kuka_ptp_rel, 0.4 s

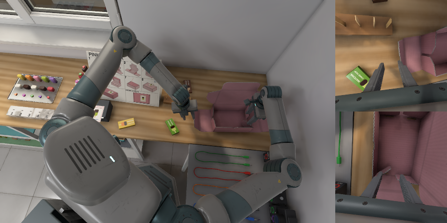R joints 70 35 -70 72 71 -93 -87, 718 -299 77, 0 -2 -100, 86 51 -1, 54. L joints 97 16 -122 110 73 -48 135, 539 -14 51, 14 -21 -97, 54 -80 26, 43. Torso joints 730. Base. Camera 108 -162 1056, 35 24 -90, 57 -82 0

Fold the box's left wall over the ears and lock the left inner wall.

R: PTP_REL {A1 -0.08, A2 0.12, A3 0.01, A4 0.27, A5 -0.04, A6 0.04, A7 0.14}
R: GRIP(53.8)
L: PTP_REL {A1 -0.41, A2 1.89, A3 1.47, A4 2.15, A5 -8.58, A6 2.75, A7 5.49}
L: GRIP(70.6)
SET_torso({t1 1.0})
SET_base({forward 0.3, left -0.5, turn_left -0.05})
